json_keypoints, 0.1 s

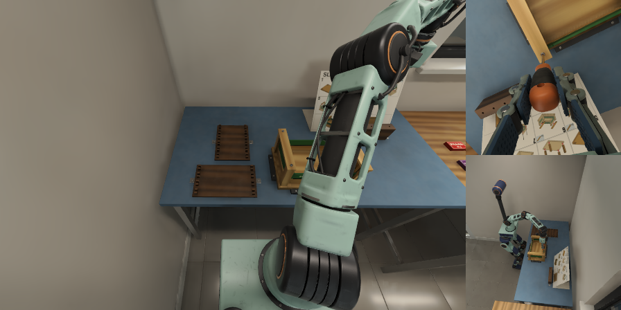R 540 -361 314, 0 0 -100, 19 98 0, 31. Base. Head 0 53. Camera -5 135 688, 61 0 -79, 0 -100 0
{"arm": {"points": [539.4, -361.3, 433.7, 534.8, -386.0, 313.7, 544.7, -336.2, 313.8]}, "base": [0.0, 0.0, 0.000], "head": [0.001, 0.918]}

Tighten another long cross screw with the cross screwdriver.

{"arm": {"points": [538.8, -361.3, 431.7, 534.7, -382.1, 311.8, 543.0, -341.3, 311.7]}, "base": [0.0, -0.1, 0.000]}
